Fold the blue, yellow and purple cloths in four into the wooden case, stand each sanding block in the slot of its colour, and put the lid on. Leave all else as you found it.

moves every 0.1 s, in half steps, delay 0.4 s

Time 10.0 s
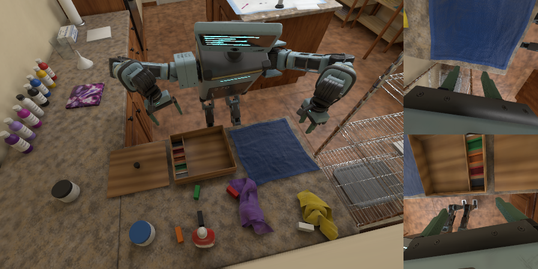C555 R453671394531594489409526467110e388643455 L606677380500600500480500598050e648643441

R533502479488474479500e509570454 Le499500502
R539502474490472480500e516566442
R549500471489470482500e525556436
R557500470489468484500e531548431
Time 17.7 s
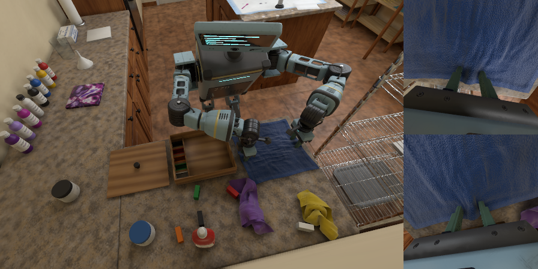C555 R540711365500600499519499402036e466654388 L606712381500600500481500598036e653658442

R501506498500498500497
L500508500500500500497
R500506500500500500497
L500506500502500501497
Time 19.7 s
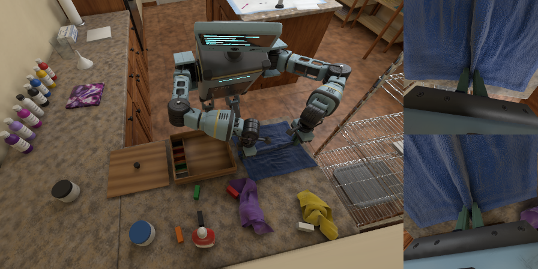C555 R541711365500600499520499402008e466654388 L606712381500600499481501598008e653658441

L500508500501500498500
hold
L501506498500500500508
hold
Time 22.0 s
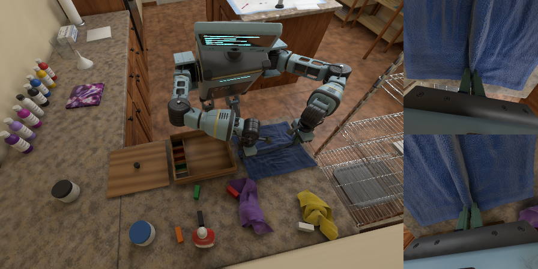C555 R541709365500600500520500402005e466653388 L606710381499600500481500598005e653658441

R502454501 L501454498
R502454501502500501500e507472508 L501454498e493474500
R500454500 L501454496
R501454496 L502456491
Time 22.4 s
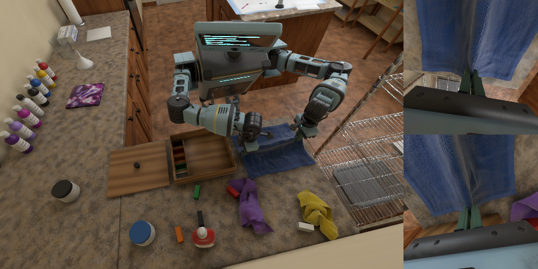C555 R540699365500600500520500402005e467649389 L606700381500600500481500598005e652654441

R501456488 L502458487
R504462481496500499500 L504460478496500499500
R506464472491500498500 L505464469490500497500
R505470466487500498500 L509470464486500495500
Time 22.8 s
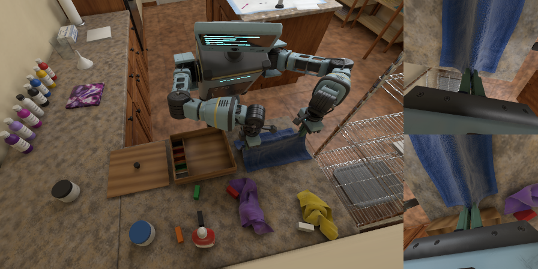C555 R541688365499600500520500402005e469643391 L607689380500600500481500598005e650648440

R507476460482500497500 L508474459484500495500
R509480457482500497500 L509480454482500497500e489486494
R508482456482500497500 L510484453484500498500
R508486456482500497500e512488504 L510486453484500498500
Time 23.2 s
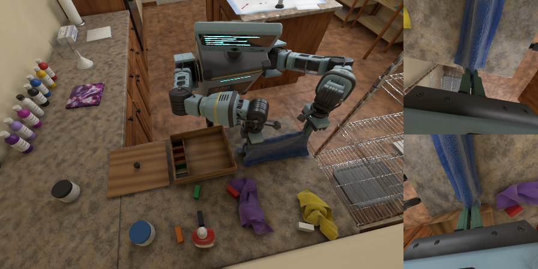C555 R542680361500600497520497402005e471640391 L607681375501600497481503598005e648645439

R508486456485500496500e514488505 L509486454482500497500
R506488465487500498500 L507488463487500498500
R505490476490500497500 L505490474491500498500
R502496487 L502494487494500498500
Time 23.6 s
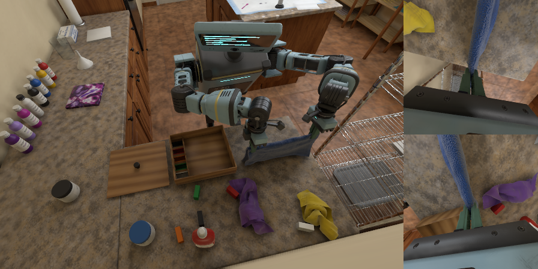C555 R543675352502599485519485403005e473638392 L609676366503599486481515597005e645643437

L501498496
R500500500
hold
hold
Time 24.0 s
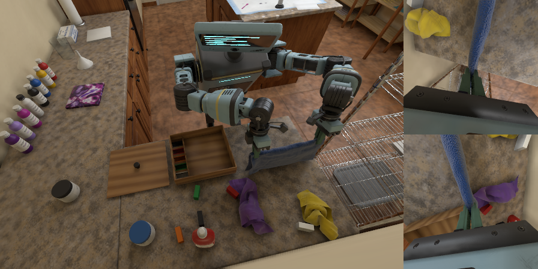C555 R545672344505597475519475405005e476636393 L611673357505597476481525595005e643642435

hold
hold
hold
hold
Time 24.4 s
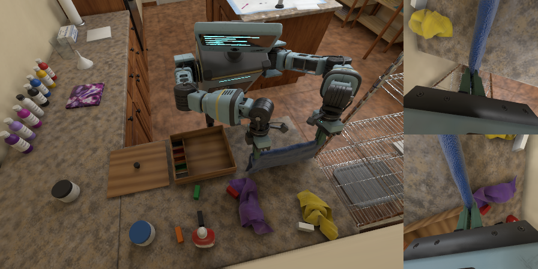C555 R545672344505597475519475405005e476636393 L611673357505597475481525595005e643642435

hold
hold
hold
hold
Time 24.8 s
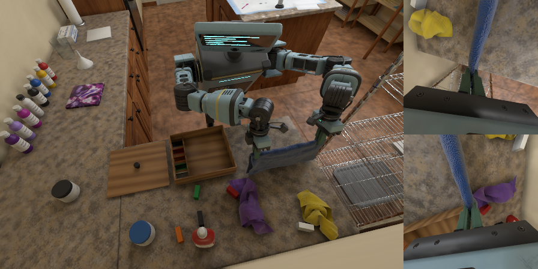C555 R545672344505597475519475405005e476636393 L611673357505597475481525595005e643642435

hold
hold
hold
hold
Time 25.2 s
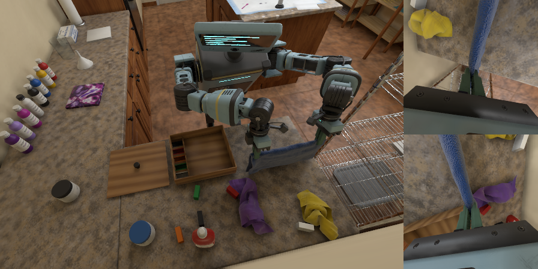C555 R545672344505597475519475405005e476636393 L611673357505597475481525595005e643642435

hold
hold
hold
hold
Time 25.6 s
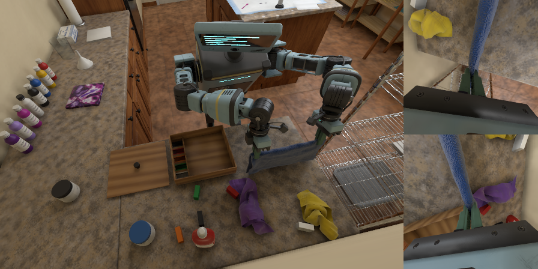C555 R545672344505597475519475405005e476636393 L611673357505597475481525595005e643642435

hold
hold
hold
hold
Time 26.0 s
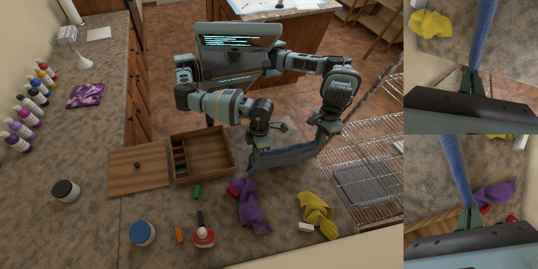C555 R545672344505597475519475405005e476636393 L611673357505597475481525595005e643642435

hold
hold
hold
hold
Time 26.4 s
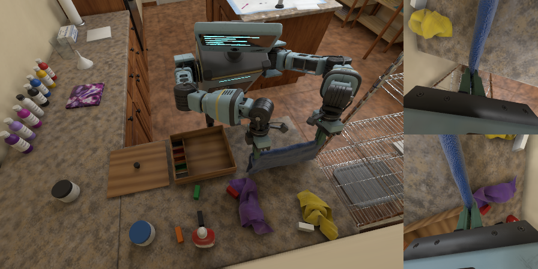C555 R545672344505597475519475405005e476636393 L611673357505597475481525595005e643642435

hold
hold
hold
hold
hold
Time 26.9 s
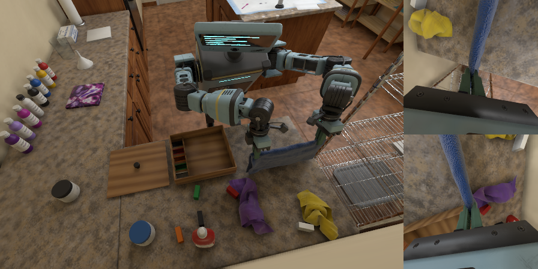C555 R545672344505597475519475405005e476636393 L611673357505597475481525595005e643642435

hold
R498504506497500500500 L498506506
R498510513 L498512513497500500500
R496516519496500499500 L496516522496500499500
R495522526496500499500 L495520526496500499500
R494524528496500499500 L494524528496500499500
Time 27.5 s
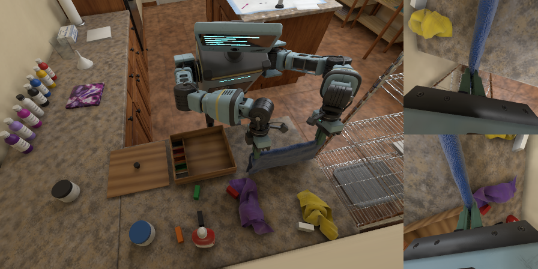C555 R545672344505597475519475405005e476636393 L611673357505597475481525595005e643642435

R494524528496500499500 L494526528494500501500
R494524528496500499500 L494526528494500501500
R494524528496500499500 L494524528496500499500
R495524526496500499500 L494524528497500498500e519504521
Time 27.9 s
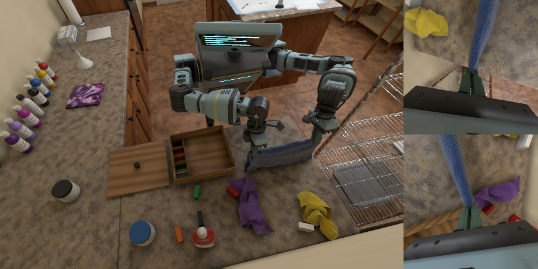C555 R544676349505596472519472406005e471637393 L610677362506596472481528594005e647644439

R495526526496500499500e482498501 L495524526496500499500
R494526528497500498500 L495524526496500499500
R494524528497500498500 L496526529496500499500
R495526526496500499500 L494526528496500499500
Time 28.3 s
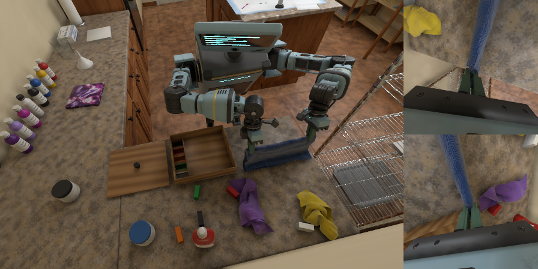C555 R543682355506595468519468407005e465638392 L609683368506595469481532593005e652647443

R495524526496500499500 L495524526496500499500
R494524528496500499500 L495524526
R494524528496500499500 L494524528496500499500
R495526526496500499500 L494526528496500499500
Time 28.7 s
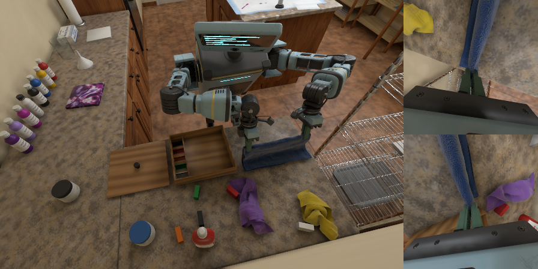C555 R541688362507593465518464408005e461639392 L608689375507593465482536592005e657649448

R495524526496500499500 L495526526496500499500
R495524526496500499500 L495524526496500499500
R494524528496500499500 L494524528496500499500
R494526528496500499500 L494526528496500499500
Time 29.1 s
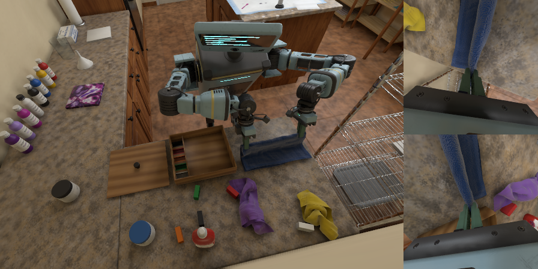C555 R540693367508592462518462409005e459640392 L606694380507592462482538591005e659651451

R494526528496500499500e502498501 L494526528496500499500
R495524526496500499500e502496501 L495524526496500499500
R495522526494500501500e501502498 L495524526496500499500
R494522528496500499500 L496522529496500499500
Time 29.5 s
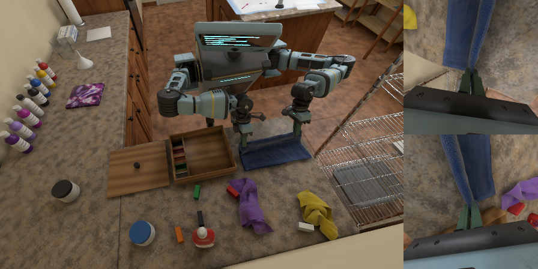C555 R539699374508591459518458411005e457643391 L605701387508591459482542589005e662655455

R495522531496500499500 L495520531496500499500
R493518532493500500500 L493518532494500498500e508504513
R495516531493500500500 L493516532493500500500e506502515
R497510525494500498500 L494510525493500500500
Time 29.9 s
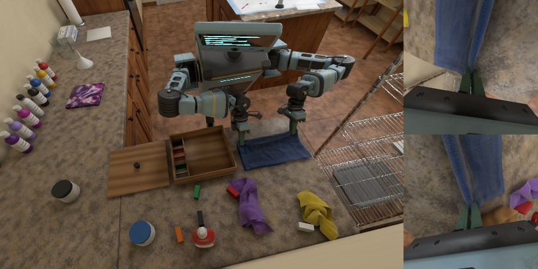C555 R538705380509589456517455412005e457643391 L604706393509589456482545588005e664658458

R497506518496500499500 L497506518
R497504510 L498504509498500499500
hold
hold
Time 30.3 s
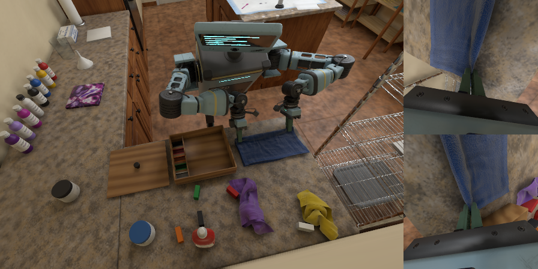C555 R536708386509587452517451414005e459643391 L603709399509587452483549586005e666658460

hold
R500498500500500500515 L500498500500500500515
R497496500 L500496500
L500496500
R500498500
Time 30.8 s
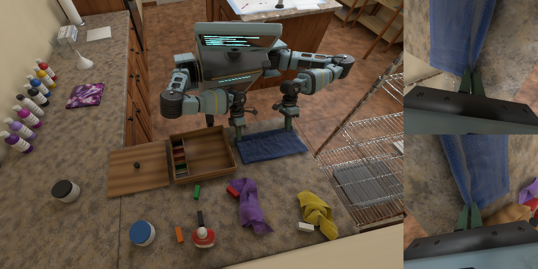C555 R536709388509587451517450415005e459644391 L602710401510587451483550585005e666659461

hold
hold
hold
R499494504503500500500 L499494504503500500500
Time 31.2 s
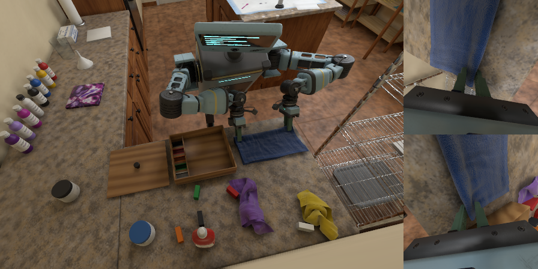C555 R536708388509587451517450415020e459643391 L602709401510587451483550585020e666659461

R498488509507500500500 L498488509507500500500
R498482513512500501500 L499480512510500503500
R496476515513500502500 L498476516513500502500
R498474516515500504500 L497474518516500502500
R498474516516500502500 L498474516516500502500
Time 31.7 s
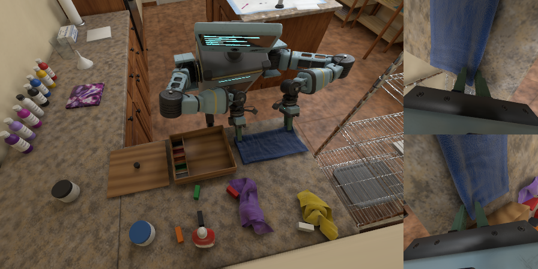C555 R536707388509587452517451414020e459643391 L602708402510587452483549586020e666659461

R498478513512500501500 L498480513512500504500
R498486509507500500500 L498486509509500502500
R499494504504500501500 L501494506
hold
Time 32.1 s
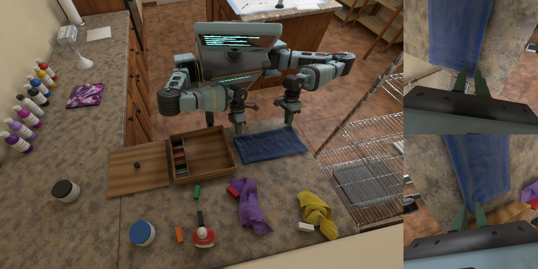C555 R535702392508592462518461410020e457641392 L602703405508592462482539590020e666655461

R500500500
hold
R502500501500500500536 L500498497500500500536
R503496500500506497500 L500496490500494503500
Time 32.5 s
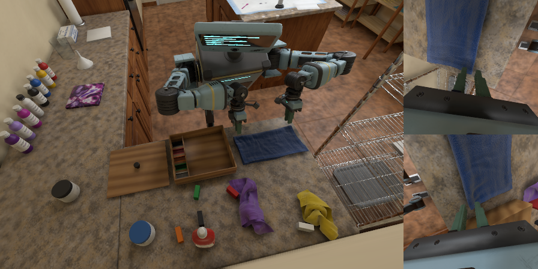C555 R535699394507594467518466408020e456640392 L601700407507594467482534592020e665654461

R504494498501514496500 L500492480504486505500
R506490499502520494500e505486504 L499488467506478505500
R506488499502526491500 L499484457508474506500
R507486498503528490500 L499484454508470509500
R508486499503530490500 L499484454508470509500
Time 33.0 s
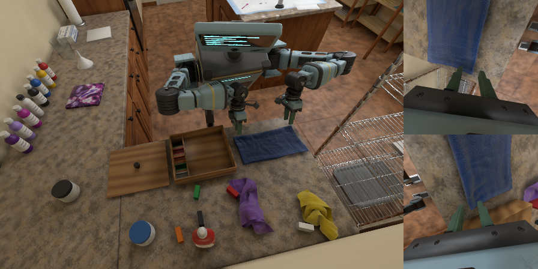C555 R535699394507594466516466408038e456640392 L601700406507594467480534592044e665653461

R508484499502530491500 L500482453507470508500e477486468
R507486500502528491500 L499482454507470508500e477484471
R508486499503528490500 L499482454507470508500e475488469
R508488499503528490500 L497482453507470508500e475492469
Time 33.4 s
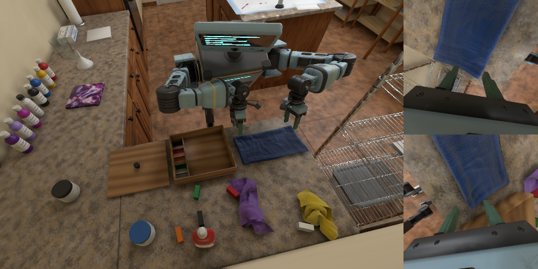C555 R536697393507594467497467406056e458638393 L601697397507596474460527588056e661651454

R510488500500528490500 L496484455507470508500e473488470
R510490500500528490500 L494486458508470509500
R510490500503528490500 L487486460507470510500
R513490500503528490500 L482490464507470508500
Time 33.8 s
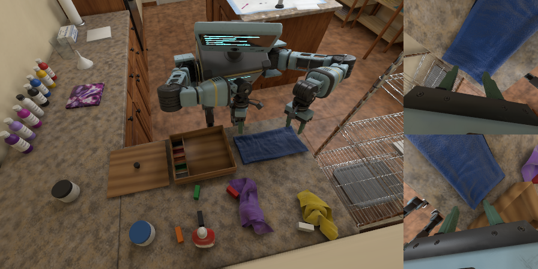C555 R538693393507594467473470409056e459636393 L601693387506598482440518578056e656649447

R520490500503530490500 L481494471505470504500
R527490500501530488500 L479496477503470502500
R536492499500530490500 L477496481502470504500
R540496500500530490500 L474498481502468504500
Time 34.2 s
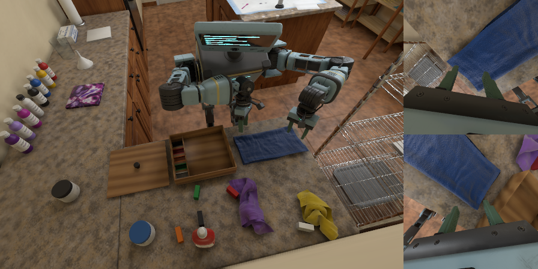C555 R540691393507594466452474417056e461635393 L599689378503599489422509562056e649647440

R542500501501528488500e536492505 L472500484503468502500
R542502501501528488500 L470502487504468501500
R540500500501530488500 L467502488502468501500
R542500501501530488500 L466504489502468501500
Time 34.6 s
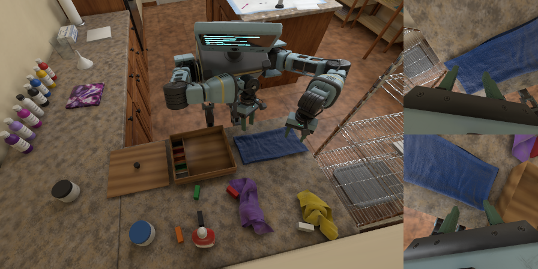C555 R546689393507594466432479430056e467634394 L595688372502600493410504543056e643646434

R542500501500528487500 L466504489503468502500e470492483
R542500501500528487500 L464504488503470502500
R540500503501530488500 L463502490503470502500
R539500501501530488500 L464504491503470502500
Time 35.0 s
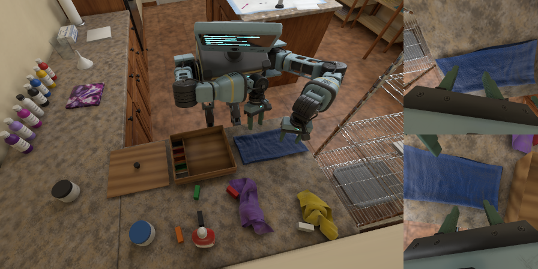C555 R555689393507593465416486447056e476633395 L588688369502600496402502519056e636645429

R532500501500522490500 L472502491502474501500
R522500501499516494500 L480502493502482501500
R512498501500508497500 L490500497
R504500501 L497500500500498500500
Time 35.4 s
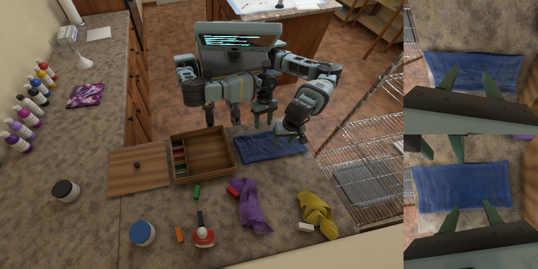C555 R565689394507593464405495468056e485634396 L580689367501600499400501495056e629644425

hold
R498500499500500500500
hold
hold
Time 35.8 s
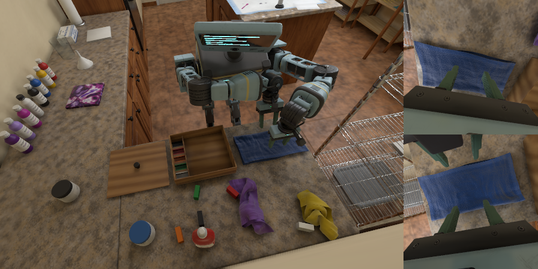C555 R570689394507593463402500480056e490634397 L575690365500600500402500481056e625645423

R500512500 L503512500
R501526498e501506498 L503526500
R500540497e502510497 L506542499
R500550497 L507554500
R498554499 L507558500e513522502
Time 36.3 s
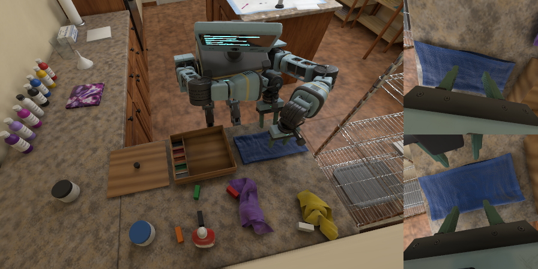C555 R570689394507593463402500480056e490634397 L575690365500600500402500481056e625644423

R498554499 L506556502
R500542497 L504542501
R498530499 L503532500
R498516499 L502516501
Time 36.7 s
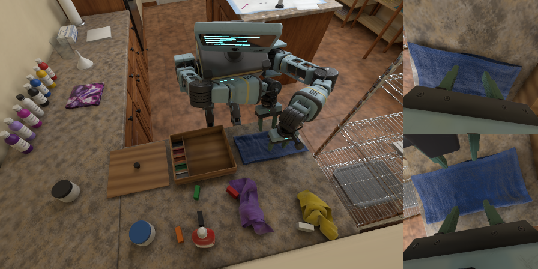C555 R570697393507593463402500480056e491637396 L576698365500600500402500481056e627649423

L500504500
hold
hold
hold
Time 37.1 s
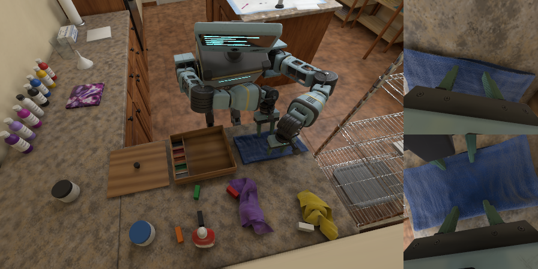C555 R570706393507593463402500480056e491642395 L578708365500600500402500481056e629653422

R500502500 L500504500
R500504500 L500506500
R501506498 L500506500
R501506498 L500506500
R501506498 L500508500
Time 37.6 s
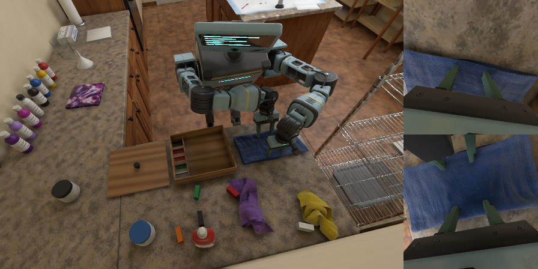C555 R569707393507593463402500480056e491642394 L578709365500600500402500481056e629653422

R500504497 L500508500
R500504497 L500508500
R500506497
R502506497
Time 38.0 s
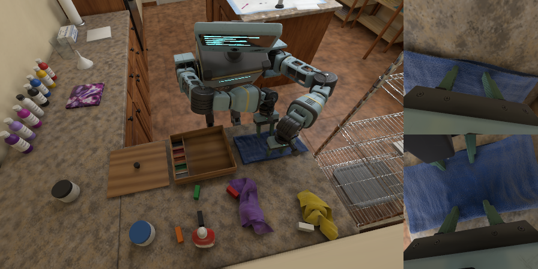C555 R570708392507593463402500480056e491643394 L578710365500600500402500481056e629654422

R502506497
R500506497
L500506500
hold
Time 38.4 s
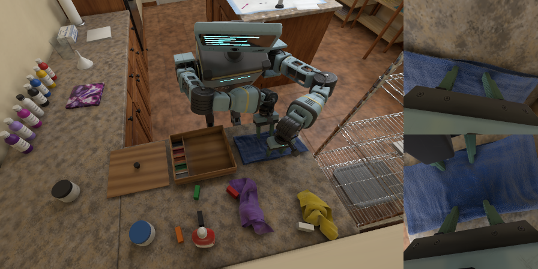C555 R570709392507593463402500480056e491644394 L578711365500600500402500481056e629655422

hold
R500504497502500501497 L500508500500500500497
R500506497
R501506498500500500497 L500506500500500500497
hold
R501506498500500500497 L502508501502500501497
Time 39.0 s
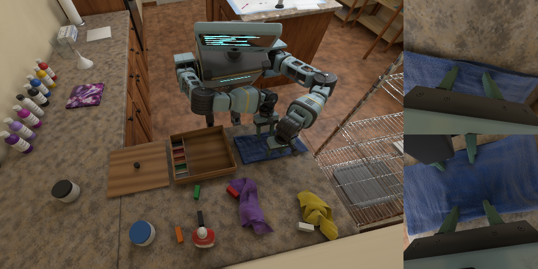C555 R570710392507593463402500480055e492644394 L578711365500600500402500481056e629655422

hold
R498506499500500500497 L500506500500500500497
hold
R500506497500500500497 L502508501502500501497
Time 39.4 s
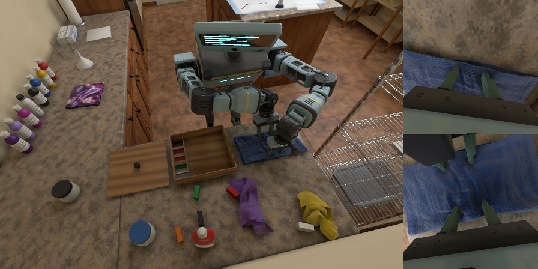C555 R570710392507593463402500480047e492644394 L577711365500600499402500481048e629655422

hold
R501508498502500501497 L501506498501500498497
hold
R500506500500500500497 L500508500500500500497
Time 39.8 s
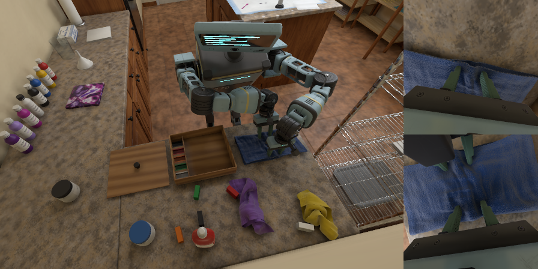C555 R570710392508593463402500480042e492644394 L577711365500600499402500481043e629655423

hold
R498508499502500501497 L500506500502500501497
hold
R501508498501500498497 L500508500501500498497
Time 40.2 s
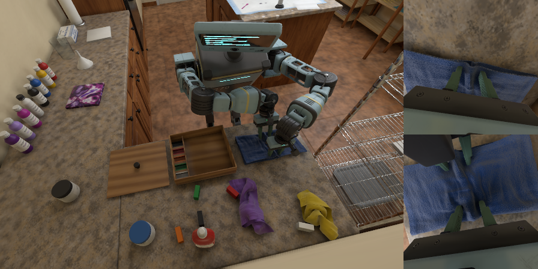C555 R570710392507593463402500480036e492644394 L577711365500600499402500481037e629655422

hold
R498506499502500501497 L500508500500500500497
hold
R500508500500500500497 L503506500502500501497
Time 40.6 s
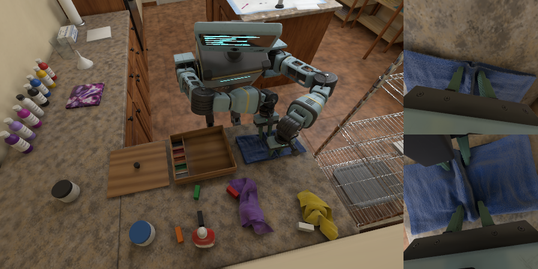C555 R570710392507593463402500480031e492644394 L577711365500600499402499481032e629655423

hold
R500506500502500501497 L501508498501500498497
hold
R501508498500500500497 L500508500500500500497
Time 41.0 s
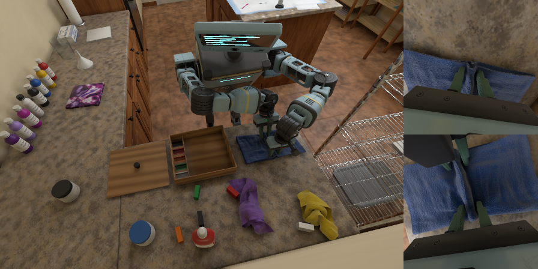C555 R570710392507593463402500480025e491644394 L577711365500600499402500481027e629655423

hold
R498508499502500501497 L502506501502500501497
hold
R501506498500500500497 L501508498501500498497
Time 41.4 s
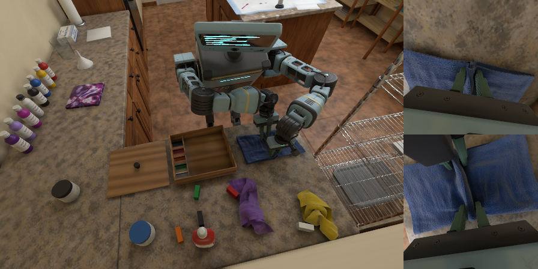C555 R570710392507593463402500480020e492644394 L577711365500600499402500481021e629655422

hold
R498508499500500500497 L501508498500500500497
hold
R500508500502500501497 L502506501
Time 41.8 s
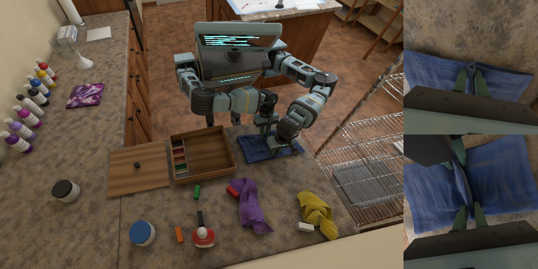C555 R570710392507593463402500480015e492644394 L577711365500600499402499481017e630655423

hold
L501508498
hold
hold
